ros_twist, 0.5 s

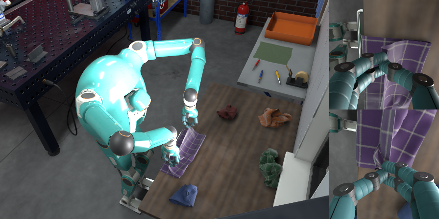R 387 -154 852, 1 0 -100, 98 18 1, 0, tips 0 -3 142, 12 5 146, -12 4 145. L 380 124 855, 0 0 -100, 100 0 0, 0, tips 0 1 142, 12 -4 144, -12 -4 146. Base. Camera 769 -917 2078, -33 63 -70, 90 43 -4

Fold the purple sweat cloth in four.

right_twist: {linear: {x: -0.035, y: 0.003, z: -0.031}, angular: {x: 0.00, y: 0.00, z: 0.00}}
right_gripper: {position: 0.000}
right_thumb: {thumb_x: 0.000, thumb_y: 0.000, thumb_z: 0.000}
right_index: {index_x: 0.000, index_y: 0.000, index_z: 0.000}
right_middle: {middle_x: 0.000, middle_y: 0.000, middle_z: 0.000}
left_twist: {linear: {x: -0.034, y: 0.002, z: -0.032}, angular: {x: 0.00, y: 0.00, z: 0.00}}
left_gripper: {position: 0.000}
left_thumb: {thumb_x: 0.000, thumb_y: 0.000, thumb_z: 0.000}
left_index: {index_x: 0.000, index_y: 0.000, index_z: 0.000}
left_middle: {middle_x: 0.000, middle_y: 0.000, middle_z: 0.000}
cmd_vel: {linear: {x: 0.000, y: 0.000}, angular: {z: 0.000}}
